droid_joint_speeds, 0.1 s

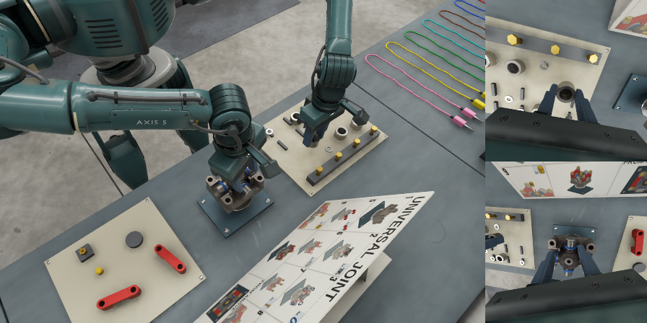R joints 107 12 -111 81 111 -68 47, 504 7 155, 5 14 -99, 28 -95 -12, 44. L joints 99 48 -113 95 -84 72 45, 485 245 74, 0 -4 -100, -1 -100 4, 34. Torso joints 431. Base. Camera 761 -211 716, -43 35 -83, 62 78 1

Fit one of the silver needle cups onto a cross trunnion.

[-0.15, 0.47, 0.43, 0.44, -0.05, 0.23, -1.24, 0.60, 0.03, 0.12, 0.38, 0.22, 0.50, -0.12, 0.01, 0.74, 0.001, 0.000, 0.000, 0.00]
